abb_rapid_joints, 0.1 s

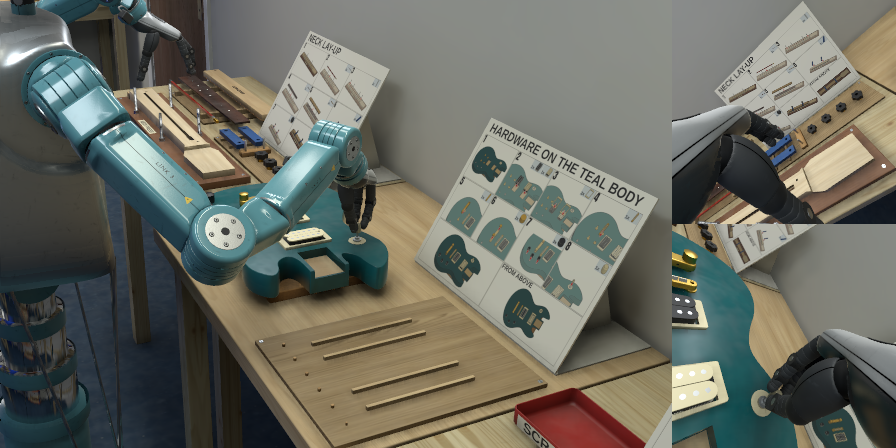R joints 33 47 -20 104 58 -70 -5, 525 -293 951, 6 3 -100, 87 49 6, 2, tips 16 36 124, 24 53 125, 6 54 125. L joints 48 72 -22 134 65 -91 48, 420 318 1098, 0 0 -100, -100 0 0, 96, tips 15 12 123, 21 -106 124, 4 -106 125. Torso joints 335. Base. Camera -294 -1509 1612, 49 77 -41, 85 -53 1
T_ROB_R: MoveAbsJ [33.2,47.0,-19.7,103.6,57.9,-69.8,-4.5], vmax, fine, tool0;
T_ROB_R: g_MoveTo 2.1;
T_ROB_R: Set_thumb [15.8,36.2,124.0];
T_ROB_R: Set_index [23.5,52.5,125.3];
T_ROB_R: Set_middle [6.1,54.1,124.5];
T_ROB_L: MoveAbsJ [48.0,71.8,-22.1,134.0,65.4,-90.8,48.1], vmax, fine, tool0;
T_ROB_L: g_MoveTo 96.0;
T_ROB_L: Set_thumb [15.2,12.0,123.1];
T_ROB_L: Set_index [21.2,-105.7,124.2];
T_ROB_L: Set_middle [4.1,-106.2,125.3];
Set_torso [334.7];
Set_base [0.0,0.0,0.0];

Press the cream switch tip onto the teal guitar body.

T_ROB_R: MoveAbsJ [32.9,46.9,-19.8,103.5,57.8,-69.4,-4.7], vmax, fine, tool0;
T_ROB_R: g_MoveTo 0.0;
T_ROB_R: Set_thumb [16.6,45.5,121.0];
T_ROB_R: Set_index [22.2,47.6,123.4];
T_ROB_R: Set_middle [5.8,49.6,122.2];
T_ROB_L: MoveAbsJ [48.1,71.7,-22.2,134.0,65.4,-90.9,48.1], vmax, fine, tool0;
